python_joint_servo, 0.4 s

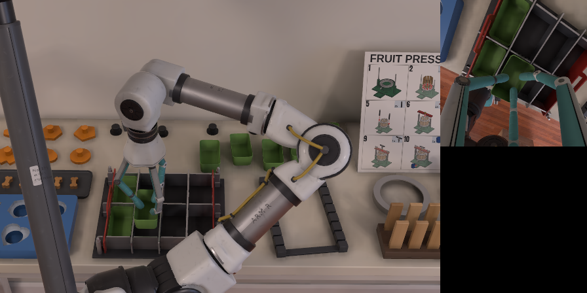R joints 19 123 42 124 -45 96 -20, 392 -224 933, -1 -2 -100, -34 -94 2, 24, tips 0 -17 199, 17 9 199, -16 9 199. Torso joints 69. Base. Camera -563 -7 1980, 69 -27 -67, -34 -94 3
arm.servo_j([0.325, 2.140, 0.738, 2.161, -0.793, 1.681, -0.342])
arm.gripper.move(0.024)
arm.move_thumb(0.000, -0.017, 0.199)
arm.move_index(0.017, 0.009, 0.199)
arm.move_middle(-0.016, 0.009, 0.199)
torso.move(0.069)
base.move(0.000, 0.000, 0.000)

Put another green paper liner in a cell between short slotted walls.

arm.servo_j([0.327, 2.139, 0.739, 2.168, -0.784, 1.677, -0.336])
arm.gripper.move(0.033)
arm.move_thumb(0.000, -0.023, 0.200)
arm.move_index(0.019, 0.013, 0.200)
arm.move_middle(-0.018, 0.013, 0.199)
